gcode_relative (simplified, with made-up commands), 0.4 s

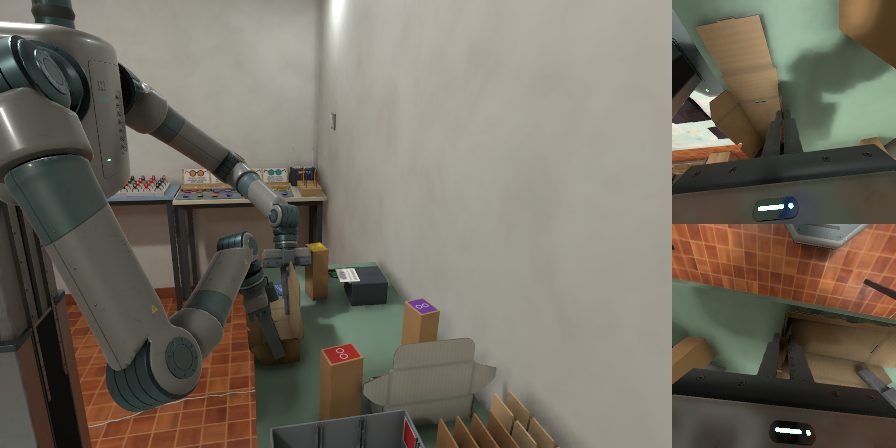R 441 -60 37, 31 -9 -95, 1 100 -9, 16. L 486 106 42, 0 -49 -87, 100 3 -2, 2. Base. Camera 381 -886 619, 21 93 -31, 98 -21 3

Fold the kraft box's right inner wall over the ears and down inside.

T1 G91 G1 X0.2 Y-1.5 Z3.7 A6.1 B0.1 C1.8 S4.2
T2 G91 G1 X0.0 Y0.0 Z0.0 A0.0 B0.0 C0.0 S0.0
